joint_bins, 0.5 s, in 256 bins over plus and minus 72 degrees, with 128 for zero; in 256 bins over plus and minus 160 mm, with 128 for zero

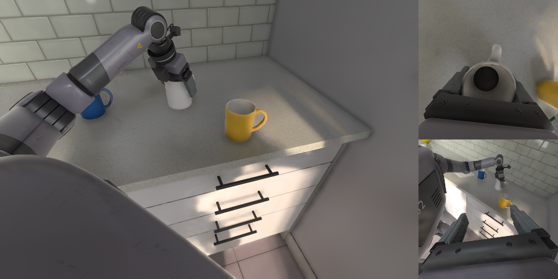R joints 54 31 -6 132 -79 88 -20, 321 -101 282, 17 91 -37, 92 -1 38, 94. L joints 58 57 -33 87 -119 94 19, 543 448 83, 41 4 -91, 9 -100 0, 82. Torso joints 357. Camera 127 48 378, 61 42 -67, 57 -82 0

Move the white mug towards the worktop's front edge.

128 128 128 128 128 128 128 255 119 135 131 151 136 130 136 195 128
